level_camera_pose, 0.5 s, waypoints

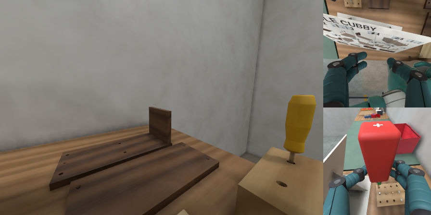R -571 -34 -55, -75 48 -46, -53 0 85, 35, tips 0 -24 144, 12 28 147, -12 28 147. L -347 -121 -124, 2 100 1, 83 -2 56, 43, tips 0 30 145, 12 -30 147, -12 -30 147. Base. Camera 200, 0 14 99, 100 0 0
R357492236425548454447500585035t500500500i500500500m500500500 L413470219502600501583498556043t500500500i500500500m500500500 B500500500

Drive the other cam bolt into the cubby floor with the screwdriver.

R357493237425547454447499585020t500535481i500468488m500469489 L413470219502600501583498556044t500501500
